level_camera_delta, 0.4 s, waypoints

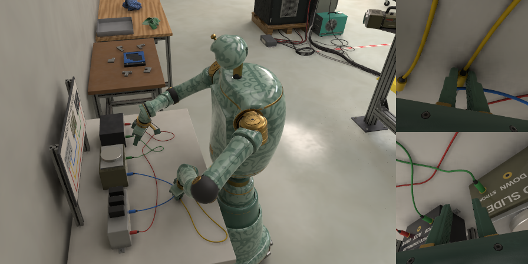R -308 1041 1292, -34 93 9, -25 0 -97, 32. L -91 1164 1034, -22 94 25, -74 1 -68, 14. Base. Camera 1180, 0 61 79, 100 0 0

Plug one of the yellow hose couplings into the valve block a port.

R500500500501501500500 L507497493500500500486 B500500500
